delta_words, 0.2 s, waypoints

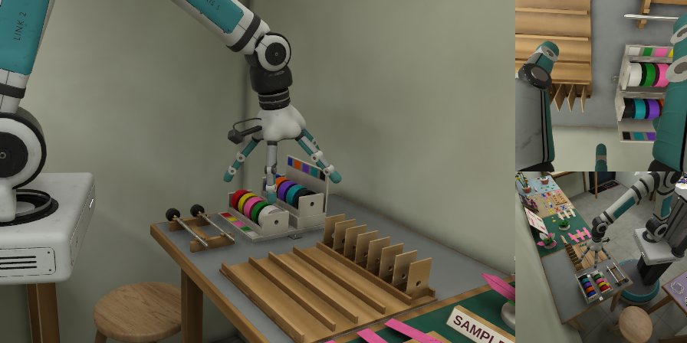R 69 289 968, 20 97 13, 33 -19 92, 158, tips 0 -91 146, 111 -36 130, 53 73 147, -52 72 147, -112 -36 130. Base. Camera 448, 1 28 96, 100 -4 0

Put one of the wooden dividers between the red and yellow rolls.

R right 4 down 1 near 4 ccw 1t500509500i501500499m498497500r502497500l499500499 B500500500
